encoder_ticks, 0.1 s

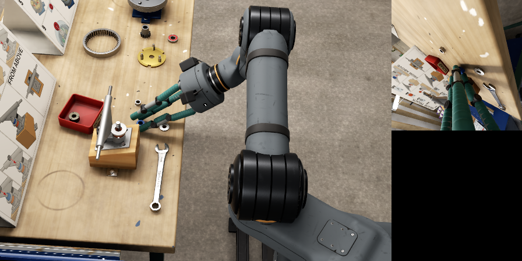R joints 33 58 72 83 45 74 -83, 426 -462 27, 81 13 -57, -56 -10 -82, 23. Torso joints 818. Camera 317 417 1076, -1 -63 -77, -100 -4 5
2423,2705,2863,2993,2556,2889,1105,23,818

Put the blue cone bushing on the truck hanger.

2403,2727,2800,3038,2548,2896,1122,20,818
